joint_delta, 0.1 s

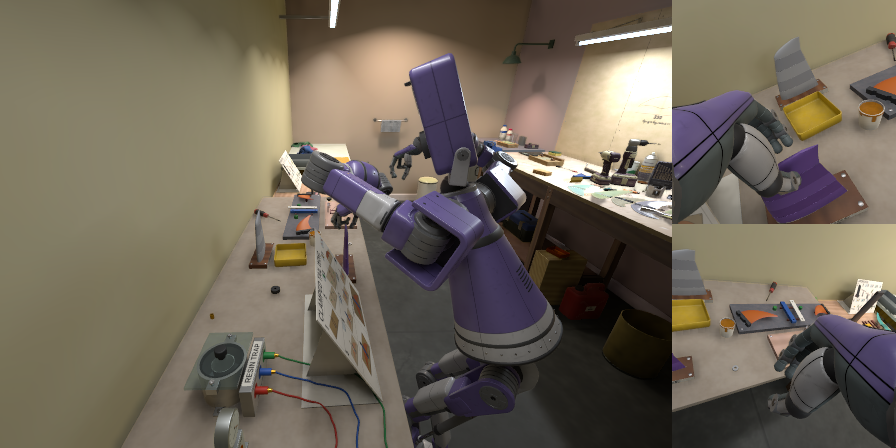R joints 155 86 -101 116 -85 78 -145, 439 -331 347, -1 20 -98, 100 0 -1, 29, tips 15 25 125, 24 69 126, 7 69 125, -10 41 66. L joints 135 9 -109 112 68 -93 152, 481 -31 206, 22 -18 -96, -73 -68 -4, 32, tips 15 -23 124, 23 -70 125, 6 -70 125, -10 -40 66. Torso joints 440. Base. Camera -196 783 698, 60 -68 -42, -75 -67 1

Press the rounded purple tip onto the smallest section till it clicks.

R500500500500500500500501t500500500m500500500r500500500 L525516529517530481486501t500501500i500500500m500500500r500500500 B500500500
